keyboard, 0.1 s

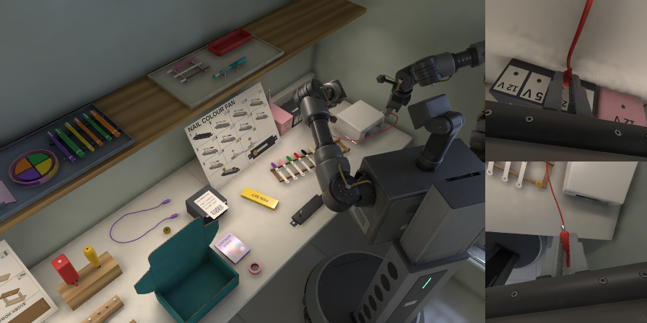R 578 1012 1185, -4 97 23, 42 -19 89, 11. L 306 1240 1389, -25 88 41, -70 12 -70, 11. Base. Camera 2030, 0 74 67, 100 0 0

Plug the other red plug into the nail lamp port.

R> x11 L> a2 f1 w2 x10
